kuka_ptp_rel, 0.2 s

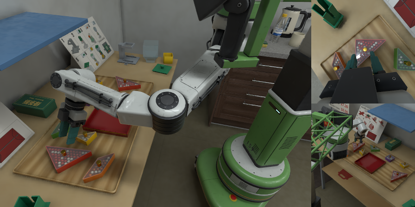R joints -49 78 87 86 -49 -87 -79, 929 106 119, 35 33 -88, 67 -74 -1, 42. Torso joints 417. Base. Camera 694 608 667, -14 -76 -63, -99 15 4

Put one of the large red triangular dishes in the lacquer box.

PTP_REL {A1 0.47, A2 -1.09, A3 0.42, A4 -1.92, A5 1.71, A6 1.33, A7 -0.20}
